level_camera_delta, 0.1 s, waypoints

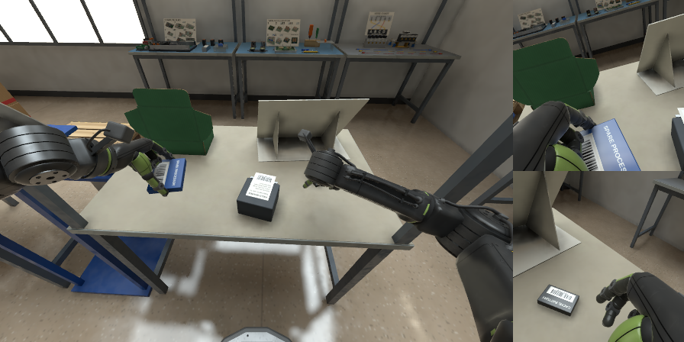R 203 444 430, -16 91 39, 92 -1 39, 65, tips 15 0 125, 20 95 126, 5 64 115, -10 40 66, -21 39 60. L -216 320 335, 38 91 15, 13 11 -99, 63, tips 15 6 124, 15 -100 125, 6 -45 62, -10 -43 56, -22 -42 51. Base. Head 0 43. Camera 557, 0 68 73, 100 0 0

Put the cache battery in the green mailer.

R500500499500500500503t500490498i496509498m501480467r500500500l500500500 L500500500500499500486t501471502i501528502m500500500r501500500l500500500 B500500500 E504499
